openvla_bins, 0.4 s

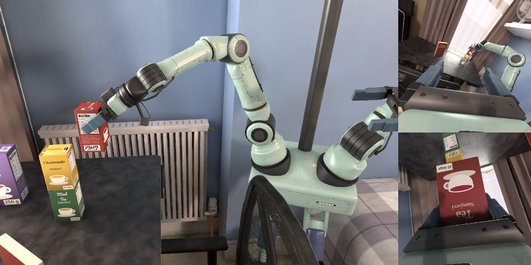R -314 -29 904, -81 55 20, 4 39 -92, 83. L 390 -54 723, -100 5 3, -2 -72 69, 94. Camera 1530, 1 -89 -45

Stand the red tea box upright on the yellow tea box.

123 125 127 133 122 127 221 128 128 128 128 128 128 255
